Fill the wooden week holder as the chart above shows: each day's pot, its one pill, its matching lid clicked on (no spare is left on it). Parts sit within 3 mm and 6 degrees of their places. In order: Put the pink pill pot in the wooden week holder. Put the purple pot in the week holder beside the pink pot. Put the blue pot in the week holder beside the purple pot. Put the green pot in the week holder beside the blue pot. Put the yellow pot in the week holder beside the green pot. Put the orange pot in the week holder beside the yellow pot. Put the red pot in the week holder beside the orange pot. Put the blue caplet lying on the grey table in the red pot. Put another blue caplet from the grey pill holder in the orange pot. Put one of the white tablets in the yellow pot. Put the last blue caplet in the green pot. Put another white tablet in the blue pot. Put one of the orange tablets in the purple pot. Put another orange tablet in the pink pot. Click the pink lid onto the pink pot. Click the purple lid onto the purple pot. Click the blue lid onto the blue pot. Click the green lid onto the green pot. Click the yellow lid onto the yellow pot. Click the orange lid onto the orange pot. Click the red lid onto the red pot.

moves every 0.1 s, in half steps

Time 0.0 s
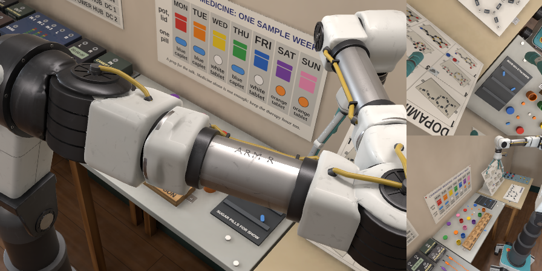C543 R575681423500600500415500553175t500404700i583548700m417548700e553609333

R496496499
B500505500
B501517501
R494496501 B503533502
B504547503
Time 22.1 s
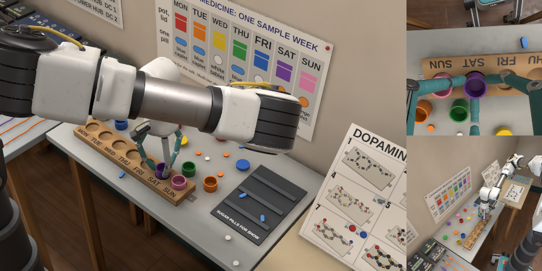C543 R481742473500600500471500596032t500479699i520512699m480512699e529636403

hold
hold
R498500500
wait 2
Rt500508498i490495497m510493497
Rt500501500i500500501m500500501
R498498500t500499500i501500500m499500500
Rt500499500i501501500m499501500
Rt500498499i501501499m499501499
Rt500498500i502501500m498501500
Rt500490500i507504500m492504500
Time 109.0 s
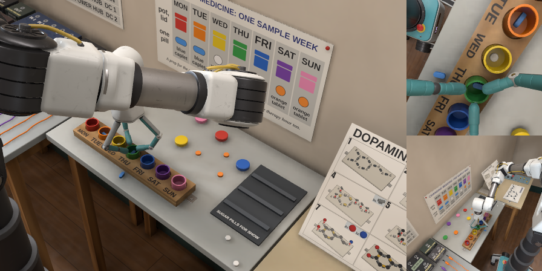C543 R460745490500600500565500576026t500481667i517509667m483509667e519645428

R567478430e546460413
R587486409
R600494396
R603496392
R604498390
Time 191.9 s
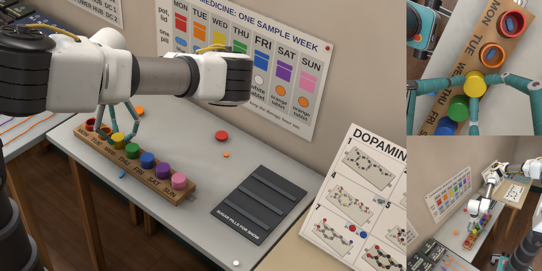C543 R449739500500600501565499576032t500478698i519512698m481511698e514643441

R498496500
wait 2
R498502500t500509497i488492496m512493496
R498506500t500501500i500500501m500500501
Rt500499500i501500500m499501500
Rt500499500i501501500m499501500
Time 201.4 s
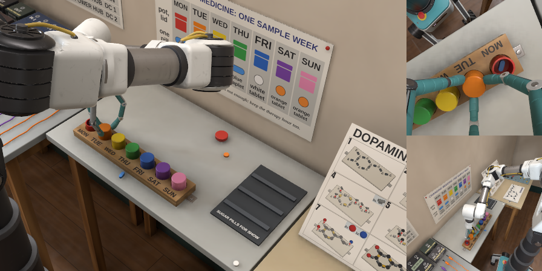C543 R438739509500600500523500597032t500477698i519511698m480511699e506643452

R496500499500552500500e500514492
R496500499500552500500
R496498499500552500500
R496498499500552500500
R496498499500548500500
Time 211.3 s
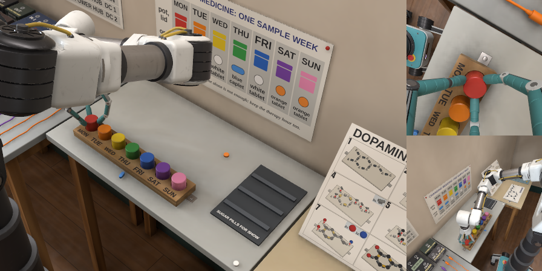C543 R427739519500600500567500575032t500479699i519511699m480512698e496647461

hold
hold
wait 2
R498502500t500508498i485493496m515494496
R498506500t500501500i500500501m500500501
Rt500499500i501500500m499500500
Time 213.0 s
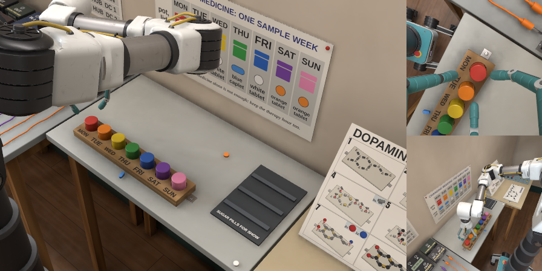C543 R428721515500600501565500576060t500464699i531518700m468518699e501637461

R514392431
R513408433
R509428445
R505454464
hold
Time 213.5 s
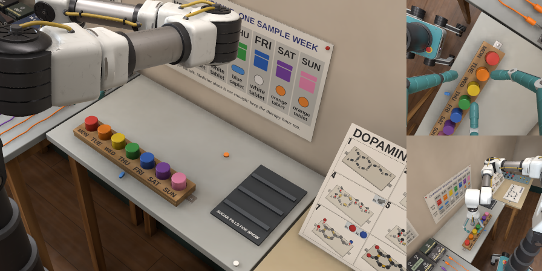C543 R431704504500600501565499576060t500463700i531518700m468518699e509629456

hold
R496496497
hold
hold
hold
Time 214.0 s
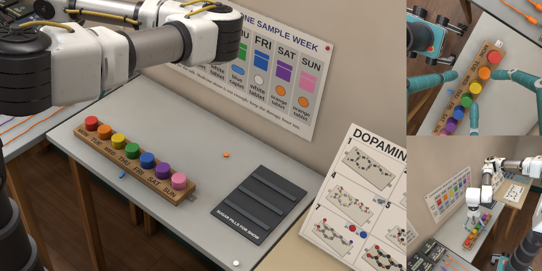C543 R431703503500600500565500576060t500463700i531518700m468518699e509628456

hold
hold
hold
hold
hold
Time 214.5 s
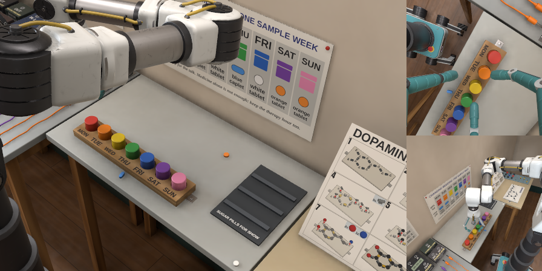C543 R431703503500600500565500576060t500463700i531518700m468518699e509628456

done
